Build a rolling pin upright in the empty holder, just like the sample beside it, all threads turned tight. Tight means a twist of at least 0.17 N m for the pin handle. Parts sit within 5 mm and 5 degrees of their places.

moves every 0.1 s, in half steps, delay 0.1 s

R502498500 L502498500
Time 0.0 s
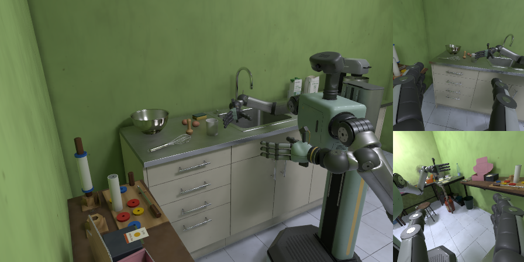C520 R557624620490510401402516511126t500425645i523574647m500574647r477574647e640634710 L576604490444507583583499556126t500576645i523426647m500426647r477426647e673650439

R502496500 L502496500
R502490500e500490500 L502490500e500490500
R502480500e500480500 L502480500e500480500
R504472501e500472500 L504472499e500472500
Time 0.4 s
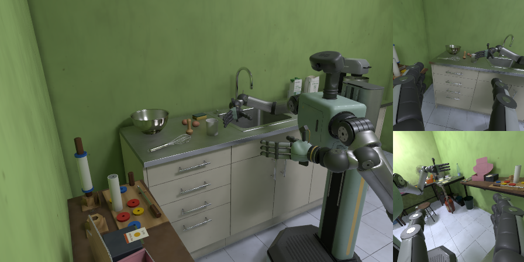C520 R557622620490510401402516511126t500425645i523574647m500574647r477574647e640633710 L576602490444507583583499556126t500576645i523426647m500426647r477426647e673649439

R504464501e500464500 L504464499e500466500
R502456498e498458500 L502456500e498458500
R502448498e498454502 L502448500e497452497
R502448500e498456502 L502448500e497452495
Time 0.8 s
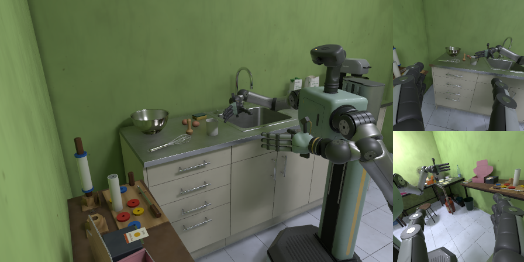C520 R557614620490510401402516511126t500425645i523574647m500574647r477574647e640626710 L576594490444507583583499556126t500576645i523426647m500426647r477426647e672642439

R502454500e498460500 L502456500e498458498
R502458500e498460500 L502458500e500458500
R502460500e500458500 L502460500e500460500
R502458500e500458500 L502458500e498460500
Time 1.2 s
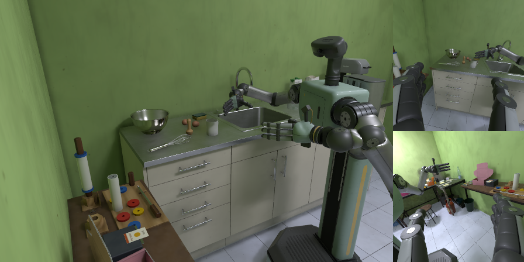C520 R557604620490510401402516511126t500425645i523574647m500574647r477574647e639617710 L576584490444507583583499556126t500576645i523426647m500426647r477426647e672632438

R504458501e500458500 L502460500e500460500
R504458501e500458500 L502458498e500458500
R502460500e500458500 L504458499e500458500
R502458500e498458500 L504456501e500458500
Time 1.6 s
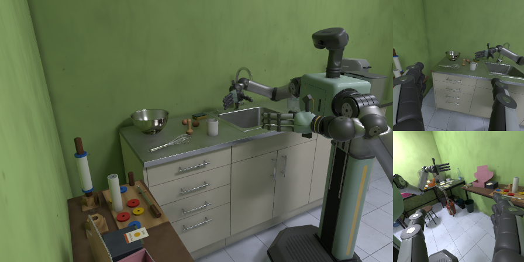C520 R557595620490510401402516511126t500425645i523574647m500574647r477574647e640608710 L576575490444507583583499556126t500576645i523426647m500426647r477426647e672623438

R502454500e498456500 L502456500e500456500
R502454500e498456500 L502454500e500456500
R502454498e500454500 L502454500e500456500
R504454499e500454500 L502454500e500454500
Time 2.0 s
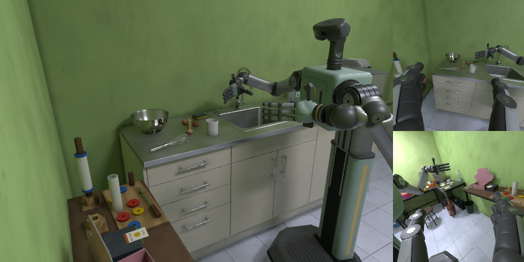C520 R557585620490510401402516511126t500425645i523574647m500574647r477574647e639598710 L576565490444507583583499556126t500576645i523426647m500426647r477426647e672614438

R504456501e500454500 L502456500e500456500
R502456500e500454500 L504456501e500456500
R502454500e498454502 L504454501e500456500
R502456500e500456500 L502456500e500456500
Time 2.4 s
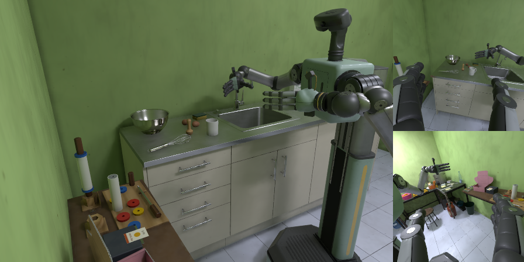C520 R557576620490510401402516511126t500425645i523574647m500574647r477574647e640588710 L576556490444507583583499556126t500576645i523426647m500426647r477426647e672604438

R504454501e500454500 L502454498e500454498
R504456501e500456500 L502456498e500456500
R502454500e498454500 L504454501e500456500
R502456500e498456500 L504458501e500458500
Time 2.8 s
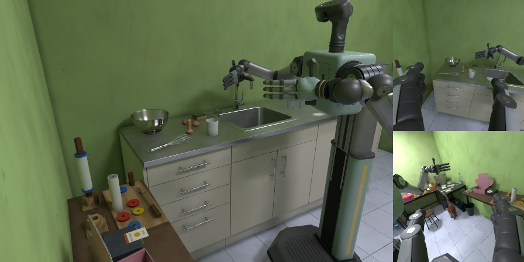C520 R557566620490510401402516511126t500425645i523574647m500574647r477574647e640579710 L576546490444507583583499556126t500576645i523426647m500426647r477426647e672594438

R502460500e500458500 L502460500e500460500
R504466501e502458500 L502464500e502462502
R504474501e502464500 L502474500e505468503
R502482500e500476500 L504482501e503480503
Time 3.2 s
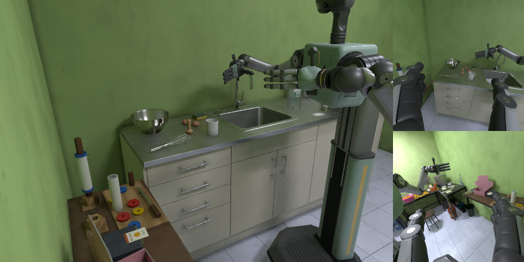C520 R557558620491510401402516511126t500425645i523574647m500574647r477574647e640570710 L576538490444507583583499556126t500576645i523426647m500426647r477426647e672586438

R502490498
hold
R502498500
hold
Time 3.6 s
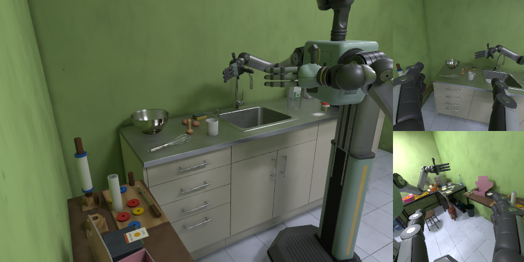C520 R557557620490510401402516511126t500425645i523574647m500574647r477574647e640567710 L576537491444507583583499556126t500576645i523426647m500426647r477426647e673583439

hold
hold
B503501502
B509502505
B517503508
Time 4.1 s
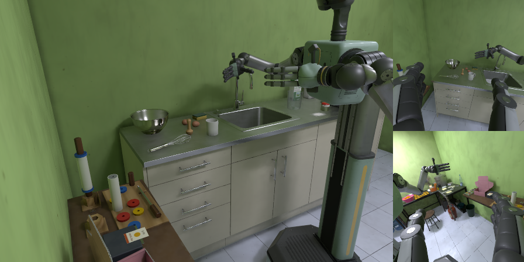C520 R557557620491510401402516511126t500425645i523574647m500574647r477574647e639567710 L577536490444507582583499556126t500576645i523426647m500426647r477426647e673583439

B524505512
B531506515
B537508519
B542509521
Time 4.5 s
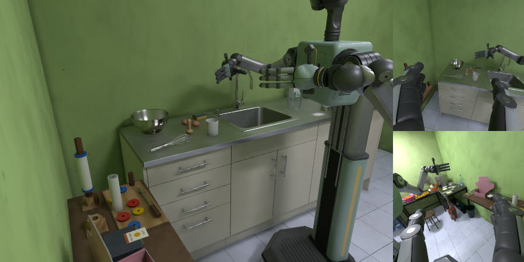C520 R544557612495510401401516507126t500425645i523574647m500574647r477574647e625567706 L569536483441507580580499560126t500576645i523426647m500426647r477426647e668583435

B547510524
B552511526
B556512529
B558513530
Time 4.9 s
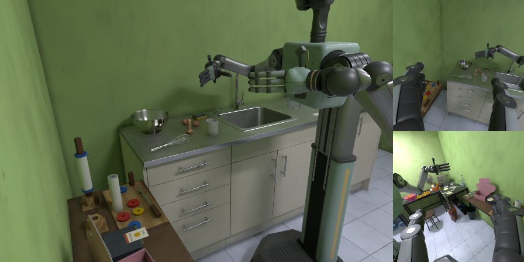C520 R521557594502510401401516499126t500425645i523574647m500574647r477574647e596567695 L555536468435507575576499565126t500576645i523426647m500426647r477426647e658583428

B560514531
B563514532
B562514532
B562514532
